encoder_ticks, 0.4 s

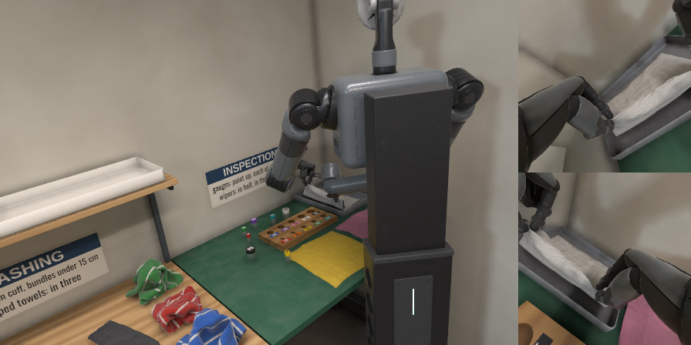R joints 22 -1 -69 71 -25 -90 122, 483 68 66, 24 6 -97, 72 -68 13, 0, tips 17 30 124, 23 44 123, 6 45 63, -14 43 56. L joints 19 22 -17 82 49 -52 -43, 634 177 96, 20 -3 -98, -60 78 -14, 0, tips 17 -27 123, 23 -43 122, 6 -45 63, -14 -43 56. Torso joints 789. Base. Camera -1007 341 770, 94 4 -34, -1 -99 -13
2301,2040,1261,2854,1768,1022,3437,0,17,30,124,23,44,123,6,45,63,-14,43,56,2265,2300,1849,2975,2611,1452,1553,0,17,-27,123,23,-43,122,6,-45,63,-14,-43,56,789,0,0,2048

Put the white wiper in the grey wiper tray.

2305,2046,1264,2848,1761,1029,3445,0,18,38,122,23,39,120,6,45,63,-13,43,56,2284,2289,1844,2950,2610,1463,1551,0,18,-30,123,23,-40,120,6,-45,63,-13,-43,56,789,0,0,2048
